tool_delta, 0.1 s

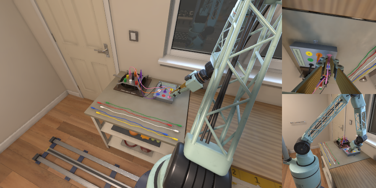R 260 676 678, -55 82 19, -35 -2 -94, 10. Base. Camera 1560, 0 71 71, 100 0 0

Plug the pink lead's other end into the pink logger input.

R506500508500500500490 B500500500
